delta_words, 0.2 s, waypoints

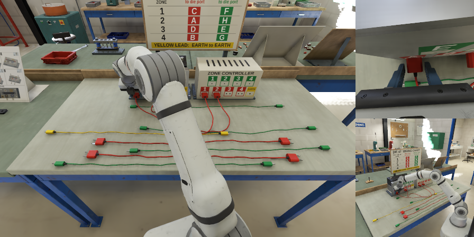R -223 495 725, -1 90 43, 100 1 -1, 43. Base. Camera 550, 0 68 74, 100 0 0

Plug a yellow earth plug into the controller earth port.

R up 11 near 6 tipaway 0 B500500500
